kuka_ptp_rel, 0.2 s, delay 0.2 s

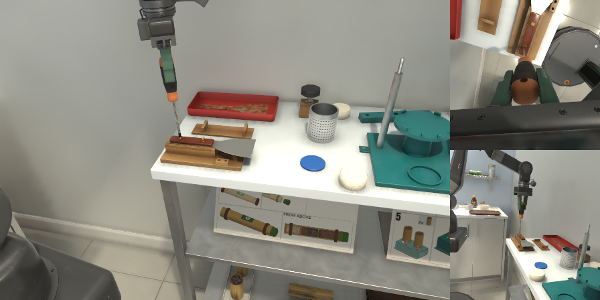R joints -1 26 86 0 68 59, 520 -55 215, 0 -1 -100, -84 -54 0, 31. Torso joints 489. Base. Camera -61 -446 492, 74 34 -58, 39 -92 -5

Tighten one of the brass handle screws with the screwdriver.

PTP_REL {A1 0.09, A2 -0.26, A3 -0.17, A4 -0.09, A5 0.32, A6 -4.60}
GRIP(21.4)
